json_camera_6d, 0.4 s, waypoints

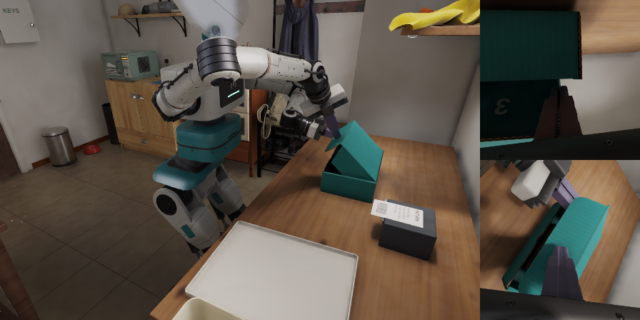R 321 -89 940, 50 59 64, 86 -43 -27, 0. L 425 -72 1051, 90 34 -26, 38 -34 86, 2. Base. Camera 519, -2 -90 -44
{"right": {"position": [0.321, -0.089, 0.940], "rotation": [-0.114, -0.683, 0.722, 0.861, -0.431, -0.271], "gripper": 0.000}, "left": {"position": [0.425, -0.072, 1.051], "rotation": [-0.205, 0.874, 0.440, 0.379, -0.344, 0.859], "gripper": 0.002}, "base": [0.000, 0.000, 0.000]}

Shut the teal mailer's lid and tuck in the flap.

{"right": {"position": [0.340, -0.126, 0.900], "rotation": [-0.043, -0.764, 0.644, 0.891, -0.321, -0.322], "gripper": 0.000}, "left": {"position": [0.427, -0.075, 1.049], "rotation": [-0.217, 0.869, 0.444, 0.362, -0.351, 0.864], "gripper": 0.000}, "base": [0.000, 0.000, 0.000]}
